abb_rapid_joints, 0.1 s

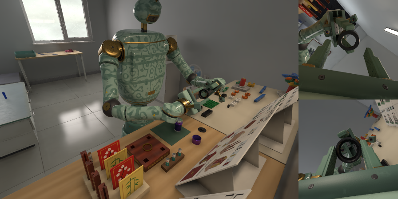R joints 41 23 -36 87 -66 58 -47, 530 -8 255, 13 98 16, 65 4 -76, 48. L joints 36 26 -29 93 -74 61 32, 519 43 250, 17 -98 11, 54 18 82, 66. Torso joints 317. Base. Camera 824 -609 533, -67 59 -45, 66 76 1
T_ROB_R: MoveAbsJ [41.3,23.4,-36.4,86.7,-65.6,57.7,-47.4], vmax, fine, tool0;
T_ROB_R: g_MoveTo 47.8;
T_ROB_L: MoveAbsJ [35.6,26.1,-28.9,93.0,-74.2,60.6,32.2], vmax, fine, tool0;
T_ROB_L: g_MoveTo 66.4;
Set_torso [317.3];
Set_base [0.0,0.0,0.0];

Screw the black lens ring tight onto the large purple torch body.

T_ROB_R: MoveAbsJ [41.4,23.4,-36.4,86.7,-65.6,57.8,-47.5], vmax, fine, tool0;
T_ROB_R: g_MoveTo 37.8;
T_ROB_L: MoveAbsJ [36.8,23.9,-30.4,91.9,-75.4,58.5,33.3], vmax, fine, tool0;
